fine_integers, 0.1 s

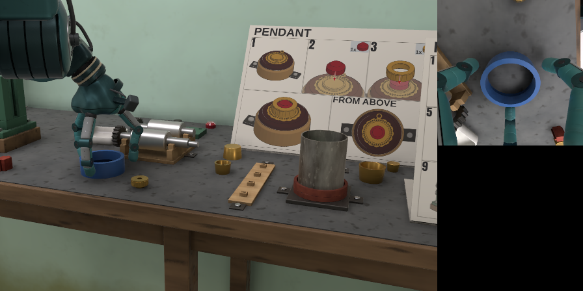R 353 194 27, 0 0 -100, -83 56 0, 100, tips 0 -58 152, 51 29 152, -50 29 152. Base. Camera -237 -468 317, 80 53 -29, 56 -83 1
35344,19406,2699,14678,-27751,11,10026,0,-5825,15235,5106,2948,15246,-5031,2905,15228,0,0,0

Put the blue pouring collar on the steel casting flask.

35349,19414,2600,14696,-27789,-3,9928,0,-5636,15235,4998,2899,15249,-4891,2822,15228,18,0,0
